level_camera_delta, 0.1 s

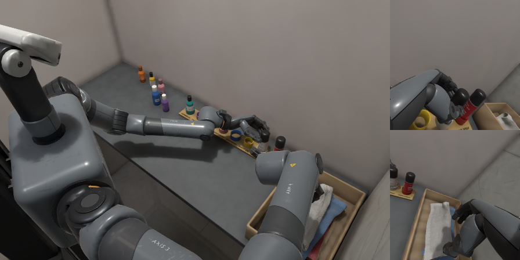R 246 726 435, 0 100 -2, 93 1 36, 58, tips 17 9 124, 27 84 125, 6 84 125, -16 84 121. L 224 835 759, 67 36 -65, -70 1 -71, 28, tips 17 -25 123, 26 -70 125, 6 -69 125, -14 -63 120. Base. Camera 933, -3 72 69, 100 4 0

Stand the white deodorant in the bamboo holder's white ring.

R500500500500500500501t500501500i500500500m500500500r500500500 L500500500500500500485t501495499i500504499m500502499r500500500 B500500500
